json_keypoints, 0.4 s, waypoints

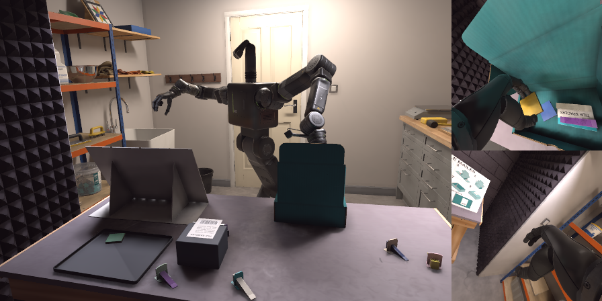R 425 -298 1204, 41 11 -91, 87 24 42, 57, tips 15 10 124, 24 83 126, 7 83 125, -10 40 67, -21 39 59. L 221 763 1024, 0 1 -100, -27 -96 -1, 45, tips 15 -13 124, 23 -73 125, 6 -73 125, -10 -43 56, -22 -42 50. Base. Camera 1011 1492 1414, -48 -84 -24, -87 50 -4
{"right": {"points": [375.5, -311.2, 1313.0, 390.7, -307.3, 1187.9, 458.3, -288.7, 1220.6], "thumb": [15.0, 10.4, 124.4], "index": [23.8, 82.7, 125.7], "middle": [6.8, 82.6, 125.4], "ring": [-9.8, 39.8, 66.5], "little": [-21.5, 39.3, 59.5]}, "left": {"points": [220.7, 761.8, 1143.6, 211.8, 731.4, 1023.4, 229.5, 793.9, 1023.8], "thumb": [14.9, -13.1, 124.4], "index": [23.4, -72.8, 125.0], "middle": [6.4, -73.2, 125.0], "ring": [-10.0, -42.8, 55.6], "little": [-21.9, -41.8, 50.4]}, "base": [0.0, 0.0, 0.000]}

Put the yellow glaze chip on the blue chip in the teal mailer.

{"right": {"points": [376.0, -311.2, 1312.8, 391.0, -307.5, 1187.7, 458.8, -288.9, 1220.4], "thumb": [15.0, 10.2, 124.4], "index": [23.8, 82.9, 125.7], "middle": [6.8, 82.7, 125.4], "little": [-21.0, 39.3, 58.7]}, "left": {"points": [223.0, 764.0, 1138.4, 216.4, 741.4, 1018.1, 229.8, 789.6, 1018.7], "thumb": [15.7, -28.9, 122.6], "index": [22.7, -65.5, 123.5], "middle": [6.5, -66.0, 123.2], "ring": [-10.3, -42.2, 55.8], "little": [-21.2, -41.0, 51.0]}, "base": [0.2, 0.0, 0.000]}
